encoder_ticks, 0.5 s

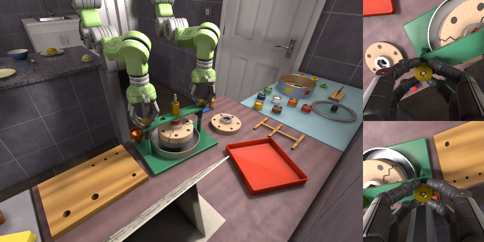R joints 5 0 85 18 47 -129 148, 559 -240 189, 0 0 -100, -29 -96 0, 9, tips 19 -12 146, 18 13 146, -18 12 146, -18 -12 146. L joints -19 20 64 18 135 127 -149, 588 21 189, 0 0 -100, -55 -84 0, 11, tips 18 14 147, 18 -13 147, -18 -14 147, -18 13 147. Torso joints 818. Base. Camera 1055 -492 590, -61 53 -59, 65 76 1
2105,2053,3011,2254,2577,575,3736,9,19,-12,146,18,13,146,-18,12,146,-18,-12,146,1830,2272,2779,2254,3583,3494,350,11,18,14,147,18,-13,147,-18,-14,147,-18,13,147,818,0,0,2048

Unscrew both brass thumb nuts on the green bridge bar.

2107,2050,2942,2370,2632,501,3078,0,19,-5,143,18,3,142,-18,2,141,-18,-2,142,1828,2276,2702,2373,3529,3575,1005,0,18,6,143,18,0,141,-18,-2,141,-18,2,141,816,0,0,2048
